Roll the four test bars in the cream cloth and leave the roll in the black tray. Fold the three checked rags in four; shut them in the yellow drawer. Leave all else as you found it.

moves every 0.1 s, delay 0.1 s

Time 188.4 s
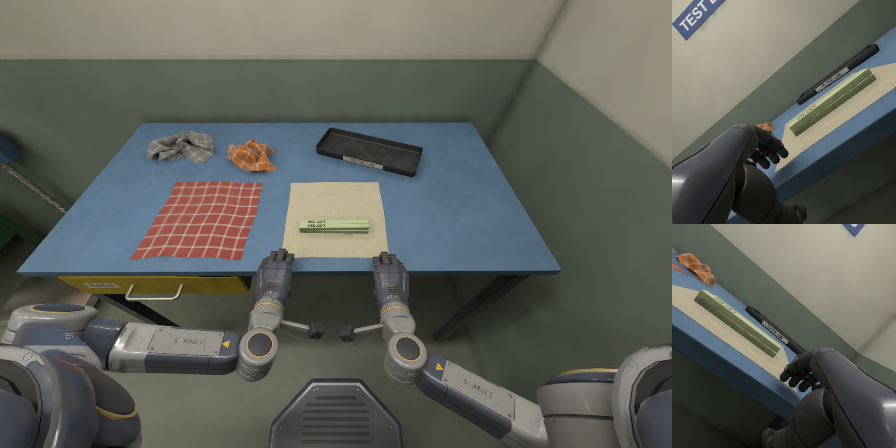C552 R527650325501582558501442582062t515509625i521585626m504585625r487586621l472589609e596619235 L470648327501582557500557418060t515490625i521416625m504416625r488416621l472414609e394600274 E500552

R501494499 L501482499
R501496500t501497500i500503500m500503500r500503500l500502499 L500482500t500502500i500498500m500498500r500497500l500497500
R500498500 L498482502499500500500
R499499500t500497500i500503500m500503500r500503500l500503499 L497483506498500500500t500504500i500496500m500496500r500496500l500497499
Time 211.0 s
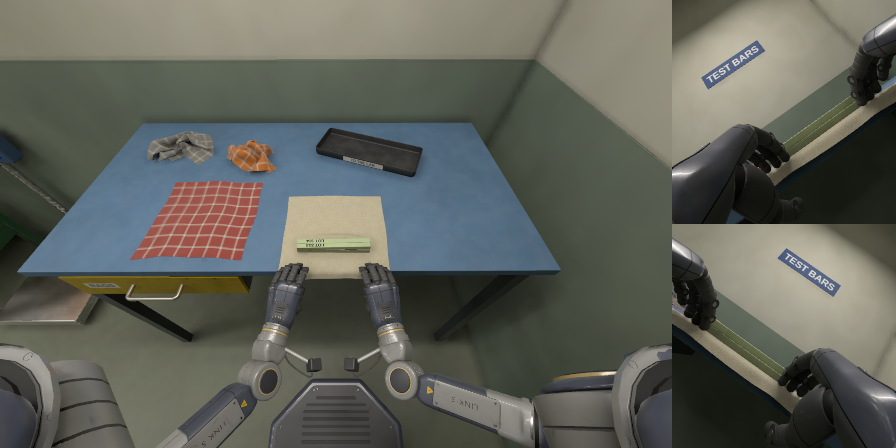C552 R520654324483557580488418556044t515517625i521577626m505577625r488576622l472578609e599618241 L478654324517558580488582444045t515483624i521423625m504423625r487424622l472422609e418620213 E500552

R499498506t501508498i500494499m500495499r500495500l500495500 L500497507t500499500i500503500m500503500r500501500l500501500
R500498506t500497500i500499500m500498500r500501500l500501500 L500498506t500494499m500501500r500503500l500503500
R500498504t500498500i500499500m500497500r500501500l500501500 L500498504t500498501i500502501m500503501r500501500l500501500
R499498501t500500501i500499500m500501500r500497500l500498500 L500498501t500497500i500501500m500501500r500503500l500503500
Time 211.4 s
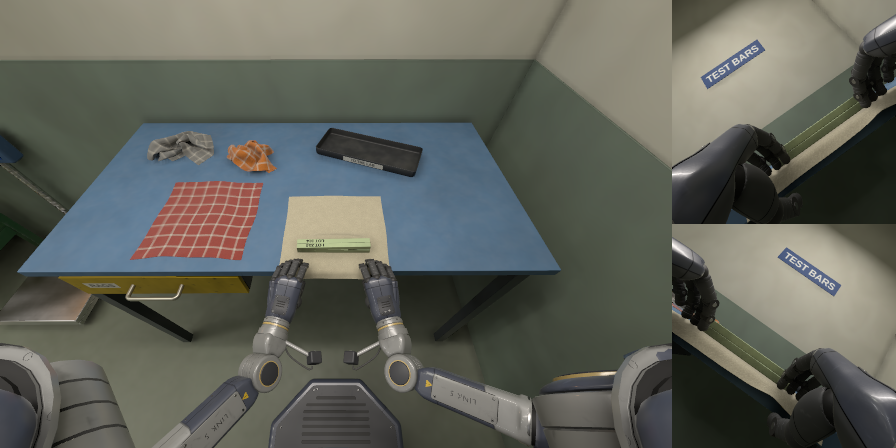C552 R519653327483557580488418556032t516525623i521571625m504573625r488571622l472572609e598618241 L478653327517558580488582444038t515479624i521427625m504426625r487428622l472426609e420621214 E500552

Rt500508499i500496499m500499500 L501497499t500492499i500504500m500503500
R500498499t500501500i500499500r500496500l500496500 Lt500499500i500501500m500501500
R500497499t500505499i500497500m500497500r500497500l501497500 L500498499t500495499i500503500m500502500r500503500l500503500
R500497498t500499501r500499500l501499500 L500498498t499500501i500503500m500504500
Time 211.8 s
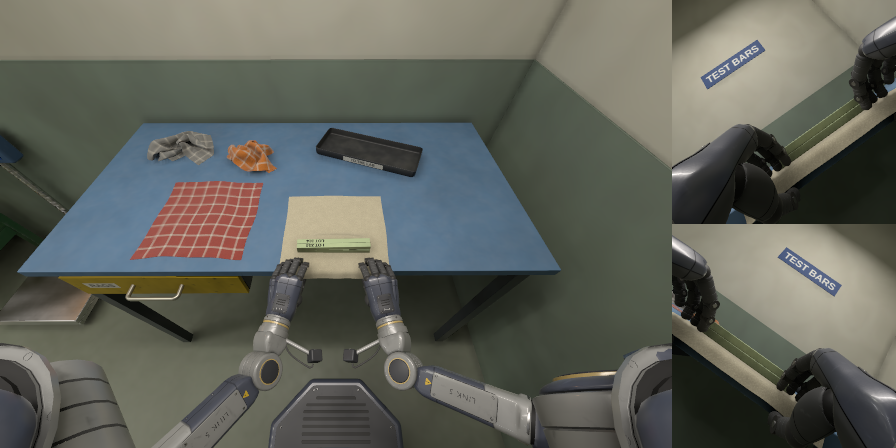C552 R519652328483557580488418556028t515528624i521569625m504572625r488568622l472570609e598618241 L478652327517557580488582444029t516473624i521430625m504428625r487430622l472428609e420621214 E500552

Rt500502501i500496501m500496501r500498500l500497500 L500497498t500498500i500505500m500505500r500504500l500504500
R500498497i500496501m500496501l500498500 L500497497i500504500m500505500
R499497497i500497500m500495500 L500498497i500501500m499500500r500504500l500504500
Rt500504499i500497499m500498499r500495500l500495500 Lt500493498i500503499m500501499
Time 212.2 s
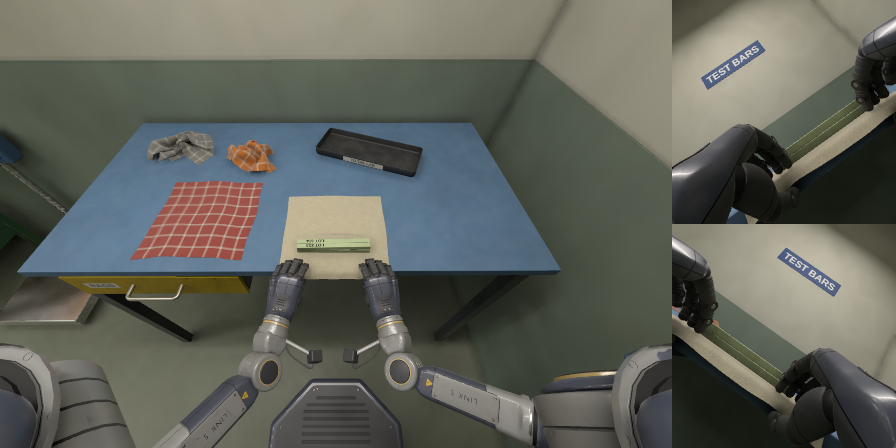C552 R519652327483557580488418556024t515528625i521566626m504568626r488566622l472567609e599618241 L479651327517558580488582444023t515472624i521434625m504433625r487435622l472432609e420621213 E500552

Rt500501500i500500499m500498500r500499500l500499500 L500499499t500499500i500501500m500502500r500500499l501500500
R500500499i500501500m500499500l500501500 Lt500496499i500503499r500502500l500502500
Lt501490497i500506498m500504499
Lt502483494i500510497m500505498r500503500l500503500
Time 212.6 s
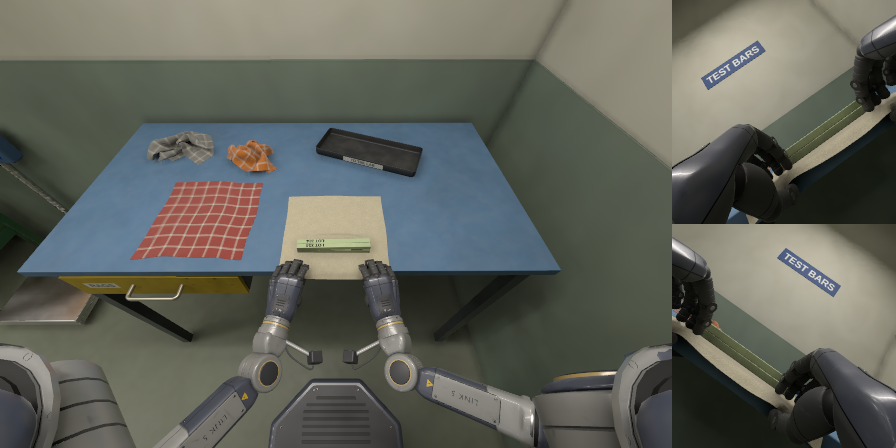C552 R519651327483557580488418556020t515530624i521564625m504565625r488564622l472566609e599618241 L479651327517558580488582444018t515468623i521436625m504435625r487437621l472435609e420621213 E500552

Lt501488497i500507499
Lt500496500i500504500m500502500r500502500l500502500
Lt499503502i500503500r500502500l500502500
Lt499504502r500503500l500503500
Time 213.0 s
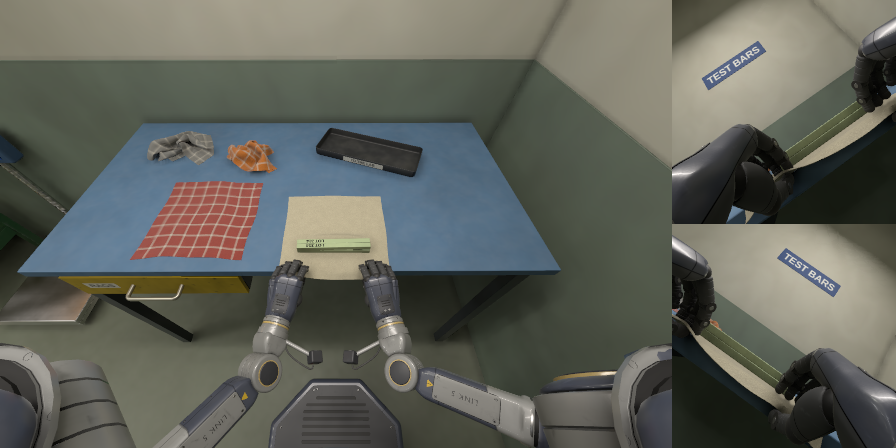C552 R519651327483557580488418556020t515530625i521565625m504565625r488564622l472567609e599618241 L479651327517557580488582444000t517455620i521441624m504440623r487440622l472438609e420621213 E500552

Lt499505502i500502500m500501501r500503500l500503500
Lt500505502i500501500m500500501r500503500
Lt500504501l500502500
Lt500503501i500501500r500502500
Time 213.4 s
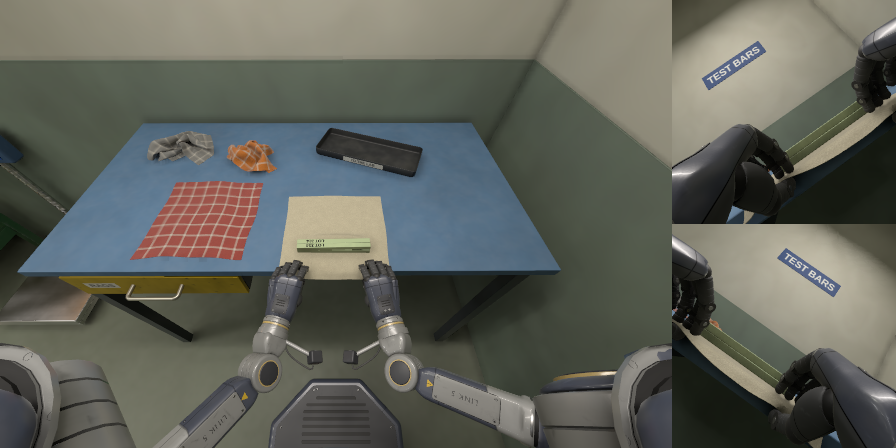C552 R519651327483557580488418556020t515530625i521565625m504565625r488564622l472567609e599618241 L479651327517557580488582444006t516461622i521441625m504440625r487443622l472441609e420621213 E500552

Lt500503501
Li500500501
Rt500501500r500498500l500497500
R500499499t500506499i500497500m500499500r500495500l500495500 L500500499t500502500r500500499l500499500
R500498498t500503500m500497500r500497500l500497500 L500499498r500498499l500497500
R500497497t500504499m500499500r500497500l500497500 L500499497t500502501i500500499r500496499l500495500
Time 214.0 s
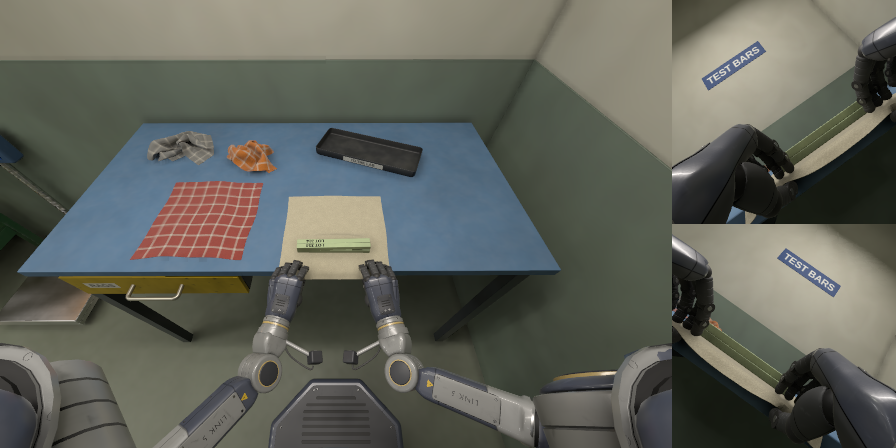C552 R519651326483557580488418556016t515533624i521563625m504564625r488561622l472563609e599618241 L479650326517557580488582444011t515465624i521440626m504440625r487443622l472442609e420621213 E500552

R499497497t501510497i500495498m500497499r500497500l500497500 L500498497t500499501i500501500m500502501r500498500l500498500
R499497497t501518494i499491497m500495498 L500497497t500494499i500505499m500501500r500504500l500504500
R500497498t502518493i499491497m500494498 L500497498t501487496i499509498m500503499r500506500l501506500
R500497498t501511496r500499500l500499500 L501497498t500498500i500502500m500503500r500502500l501501500
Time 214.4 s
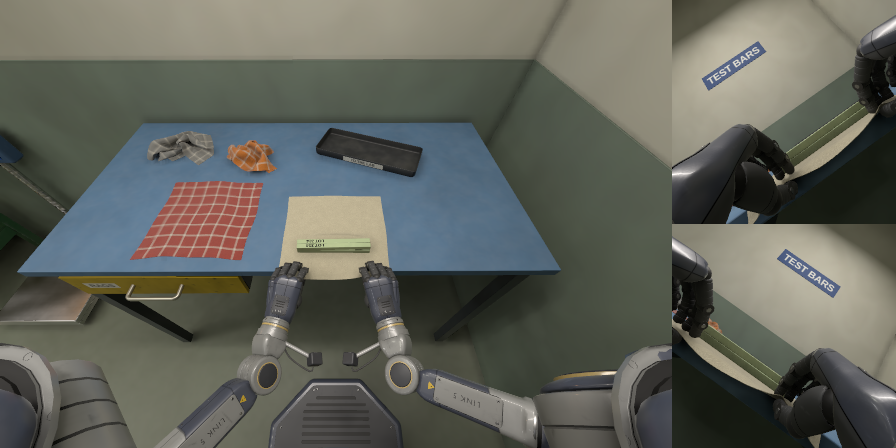C552 R519650325483557580488418556000t516544621i521557624m504559624r488558622l472560609e599618240 L479650325517558580488582444006t515463624i521444625m504441625r487443621l472441609e419620212 E500552

R500497498i500493498r500499500l500498500 L501497498t500497499i500501499r500503500l500502500
R500497498t501509497m500498500r500498500 L500497498t501490496i500505498m500503499l500502500
Rt501509496i500492497l501498500 Lt502482493i499509497m500505498r500503500l500504500
R499498499t501510496i500491497m500497499r500498500 L500498499i499509497
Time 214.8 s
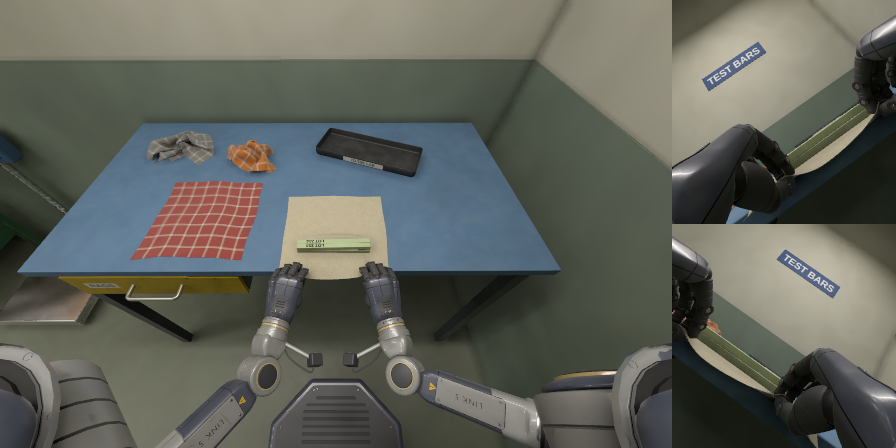C552 R519649325483557580488418556000t516546621i521558624m504557624r488556622l472558609e600617240 L479649325517558580488582444000t516458622i521445625m504445624r487447621l472444610e419620211 E500552

Rl500498500 L500499499
Lt502486494i500512496r500502500l500501500
Ri499490497r500499500 Lm501503499
Lt503486494
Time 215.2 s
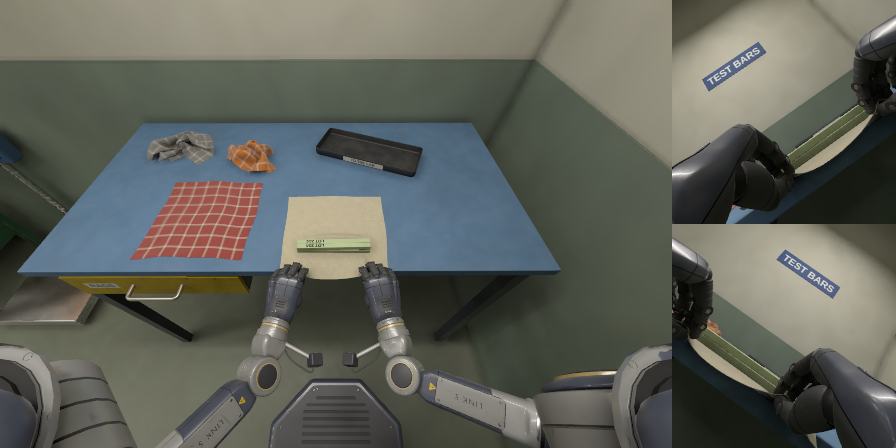C552 R519648325483557580488418556000t516547621i522558625m504555623r488555622l472556609e600617240 L479648325517558580488582444000t515455622i521445625m504446624r487449622l472447610e419620211 E500552

Rt501510496 Ll500501500
Rm500498500r500499500 Lt502486494
Rt501511495l500499500
Ri499489496 L500499499
R500497501498500500500m501498499 L500497501498500500500
R500494502497500499500r500499500 L500494502497500501500m500504498
R501492502496501499500 L500492502496500501500
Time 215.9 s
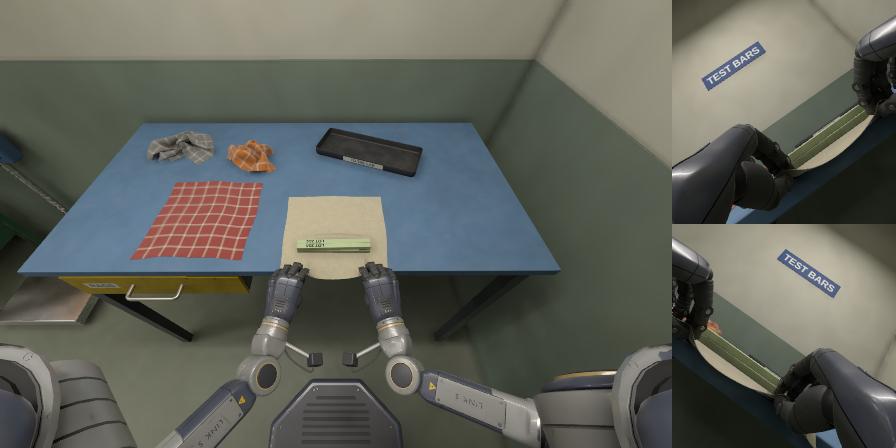C552 R519648325483558580488419557000t516546621i521558625m504555623r488553622l472555609e600617240 L479648325517559579488581443000t515455622i522445626m505446624r487450621l472448610e420620211 E500552

R500492501496500499500 L500492501496500501500
R500492502496500499500 L500492501496500501500
R500492502496500499500 L500492502496500501500
R500492502497500500500 L500492503496500501500e519501490
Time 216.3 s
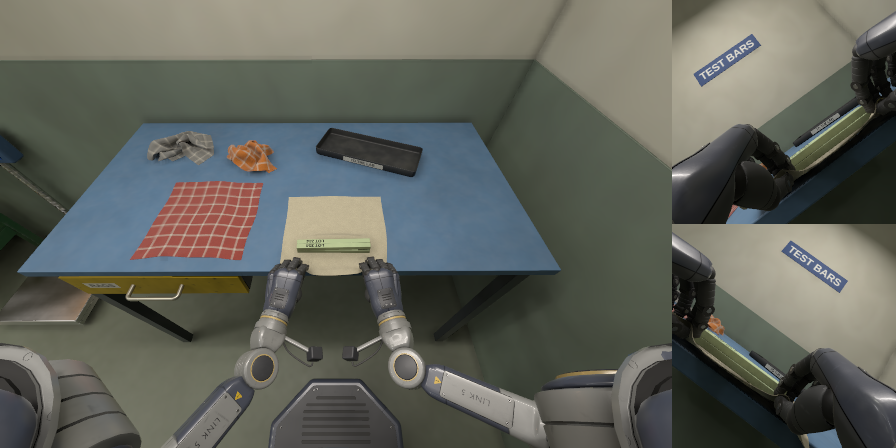C552 R519645326485563576487423562000t516546621i521558625m505555623r488553622l472555609e600617238 L479645326516564575487577438000t515455622i522445626m504446624r487450621l472448610e424620208 E500552

R500493502497500500500 L500493502497500500500e520501491
L500495501
R499498499
R499499499 L500499499
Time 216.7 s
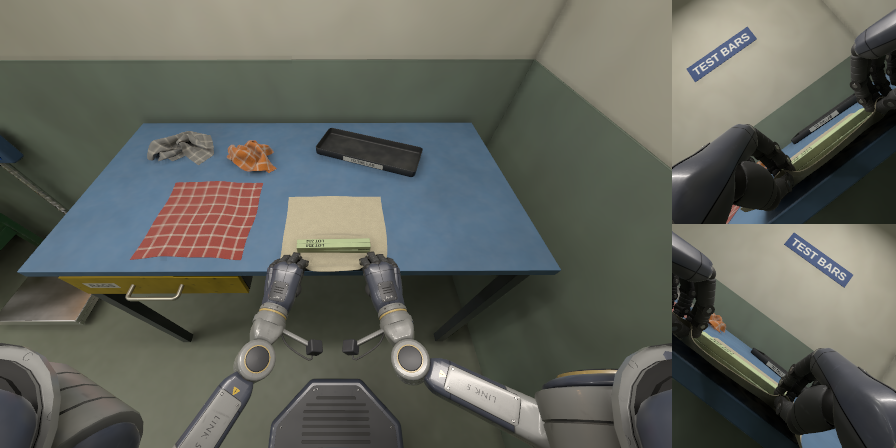C552 R519643327485567573486425565000t516547621i521558625m505555623r488553622l472555609e600617237 L479643327516567573486574434000t515455622i522445626m504446624r487450621l472448610e431620204 E500552

hold
hold
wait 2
Le497500502
Le492500504
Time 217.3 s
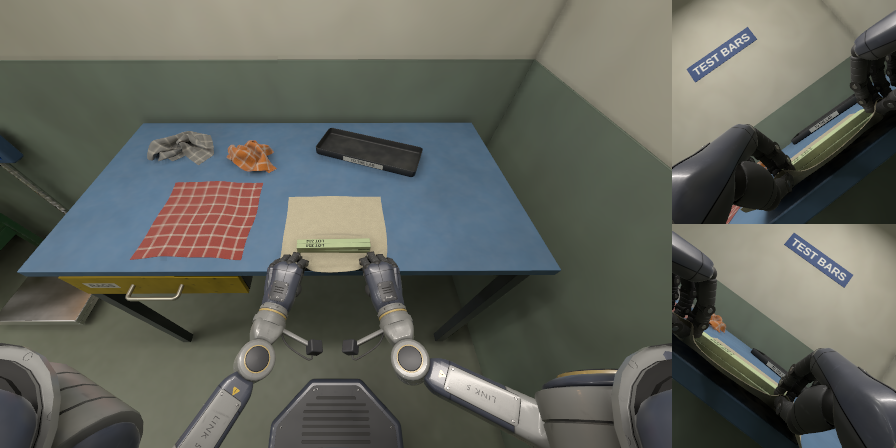C552 R519642327485567573486425565000t516547621i521558625m505555623r488553622l472555609e600617237 L479642327516567573486574435000t515455622i522445626m504446624r487450621l472448610e431620204 E500552

Le490501505
R500498501499500499500 L499499500498500501500e501501501
R501495502497500499500 L499496502496500501500e518501494
R501494503496500499500 L499493504497500501500e519502496
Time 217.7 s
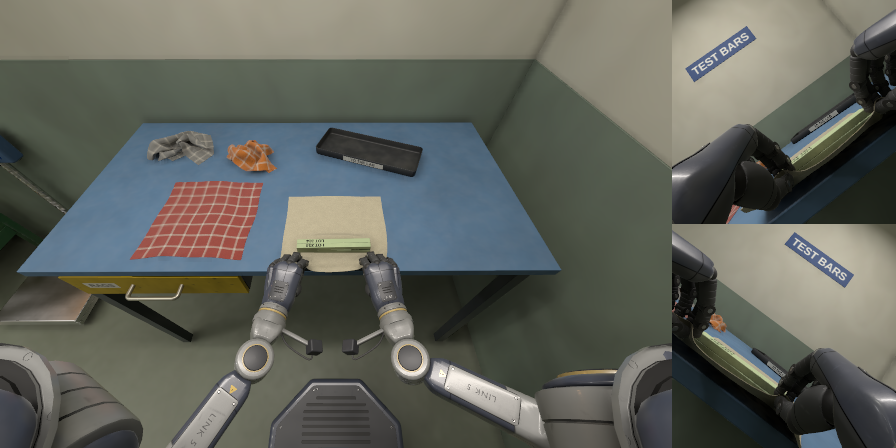C552 R519642327485567573486426566000t516547621i521558625m505555623r488553622l472555609e600617237 L479642327515568572486573433000t515455622i522445626m504446624r487450621l472448610e429620205 E500552

R501494504495500499500 L499492505497500501500e505504503
R500494504495500499500 L499493504496500501500e491504510
R500494504496500499500 L499495504495500501500e484504515
R500494505496500499500 L499496504495500501500e483504517
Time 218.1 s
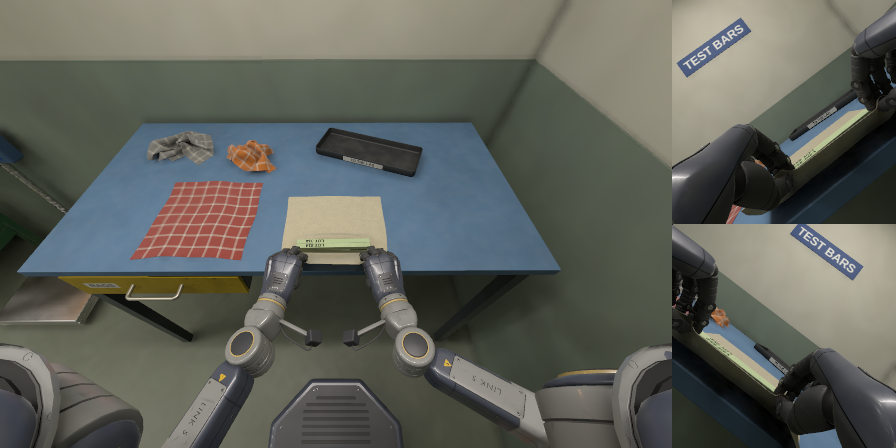C552 R519640329486573567485431571000t516547621i521558625m505555623r488553622l472555609e598618237 L478639329514572568485569429000t515455622i522445626m504446624r487450621l472448610e431622207 E500552

R500495505496500499500 L499495504496500501500
R501494505495500499500 L499494505495500501500
R501494505493500500500 L499495506493500501500
R500494506492500500500 L499495506492500501500i498512495
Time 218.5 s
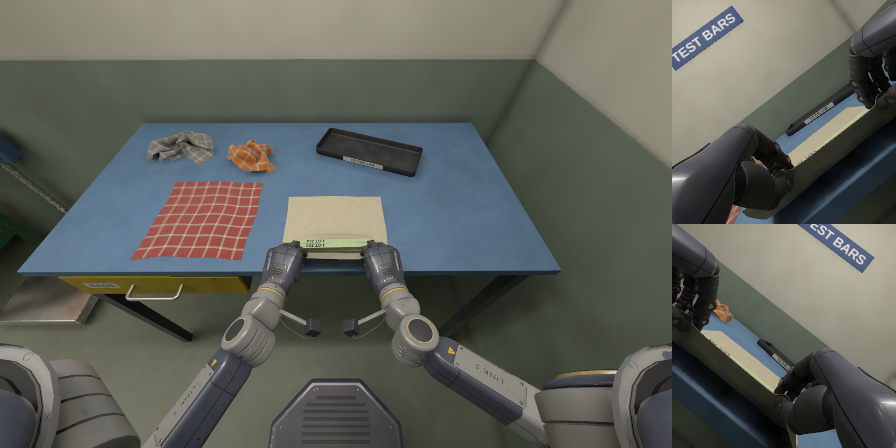C552 R519638331487577562484437576000t516547621i521558625m505555623r488553622l472555609e597619238 L478638331514577562484564424000t515455622i522445626m504446624r487450621l472448610e425623214 E500552

R500494506493500500500 L499494506492500500500
R501494506493500500500t501511495e488508503 L499493506492500500500
R501494506492500500500e484510502 L500495506492500500500
R501494506492500500500e482511503 L500495506493500500500
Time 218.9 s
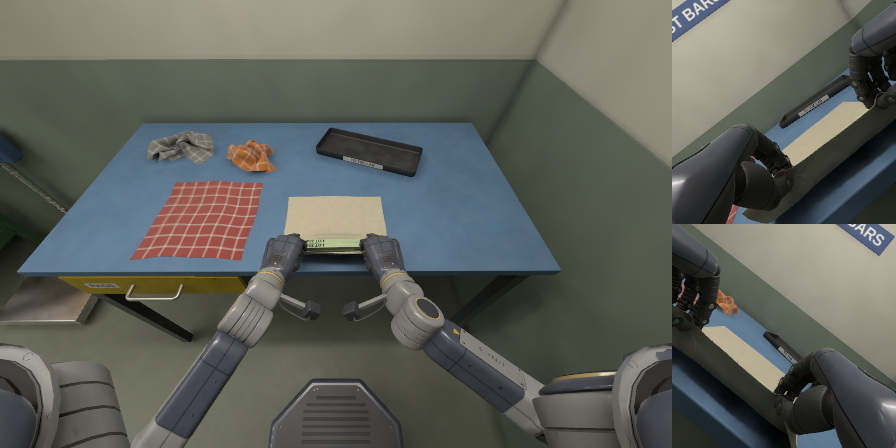C552 R519636334487584552484446583000t516547621i521558625m505555623r488553622l472555609e594621240 L478636334514584552484553417000t515455622i521444626m504446624r487450621l472448610e425627222 E500552

R500495506492500500500e480511504 L499495506493500500500
R500496507493500500500e476512504 L499496507492500500500
R500497507493500500500e473512503 L499497507492500500500
R501497507492500500500e465513502 L499498506492500500500
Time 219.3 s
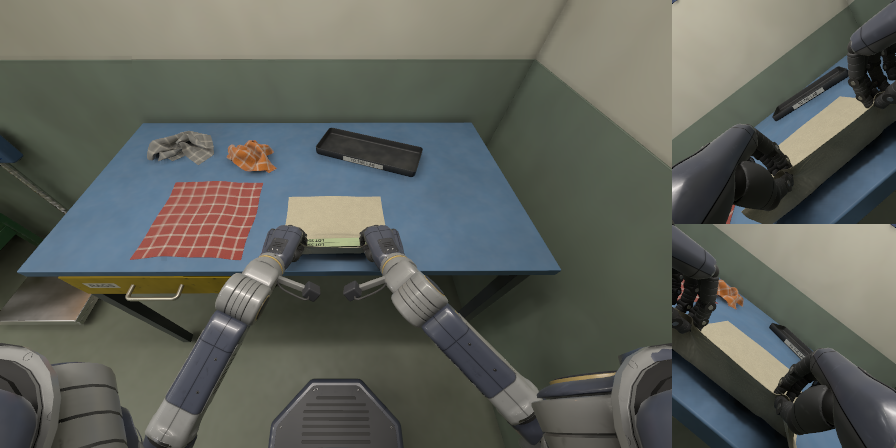C552 R519634337486590542484457589000t516547621i521558625m505555623r488553622l472555609e584627241 L478634337514590541484543411000t515455622i521444626m504446624r487450621l472448610e433630229 E500552

R500498507492500500500e456514500 L499498506492501500500
R501502505492500499500e437514493 L499499507492501500500
R501502504492499499500e414509489 L499499507492501500500
R500499506492499500500e409499498 L499499506492501501500
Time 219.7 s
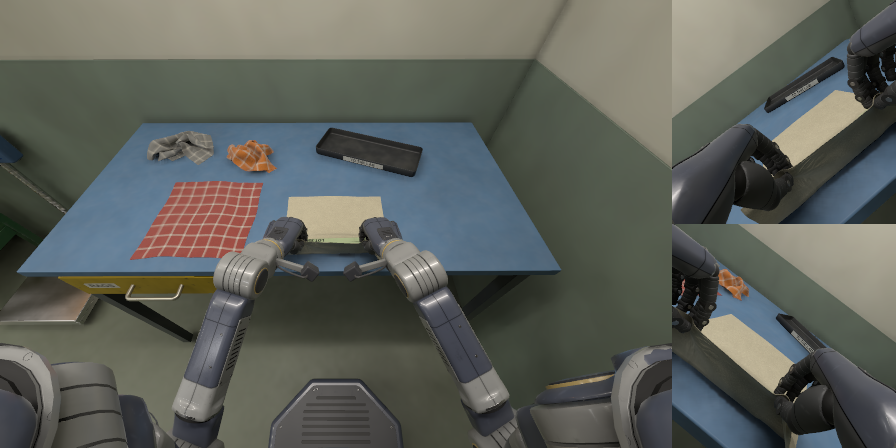C552 R519634340486595530484468593000t516547621i521558625m505555623r488553622l472555609e564633240 L478634340515594529483532407000t515455622i521444626m504446624r487450621l472448610e444633237 E500552

R500498507492499500500e422490510 L499499506492501501500
R500497508493499500500e440486518 L499499507492500500500
R500498507492499499500 L500499507492500500500
R501499506492499499500 L500499507492501500500e526495522
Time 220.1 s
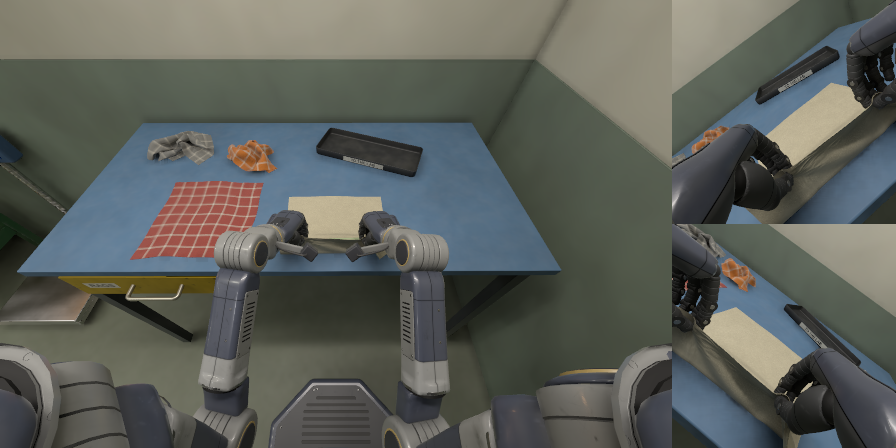C552 R519634342485597517482480596000t516547621i521558625m505555623r488553622l472555609e530630243 L478634342515597517481520404000t515455622i521444626m504446624r487450621l472448610e456633246 E500552

R501499506492499500500 L500499506492501500500
R500499506492499500500 L501500505492501501500
R500499506492499500500 L500500506492501501500
R500501506492499499500 L500500506492501501500
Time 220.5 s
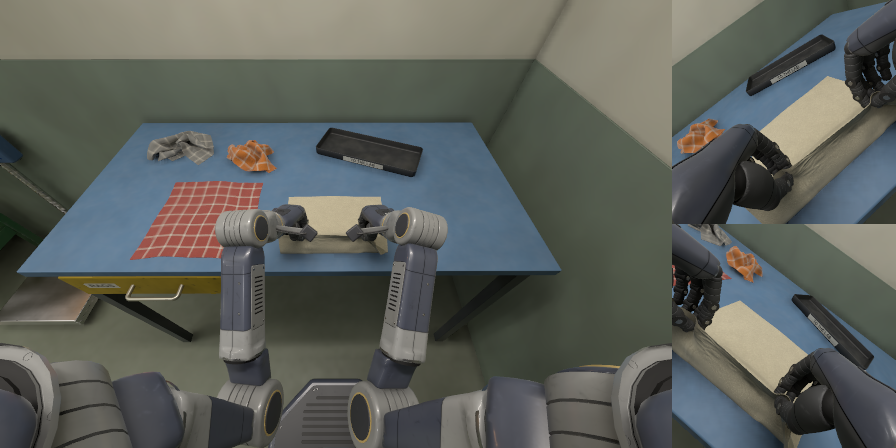C552 R519634345485599504480493598000t516547621i521558625m505555623r488553622l472555609e518624253 L478634345515599504480507402000t515455622i521444626m504446624r487450621l472448610e465630255 E500552

R500502505492499499500 L500501505492501501500
R500502505493499500500 L500502505492501501500
R500502505493498500500 L500503505492501500500
R500503504492498499500 L500503505492502500500
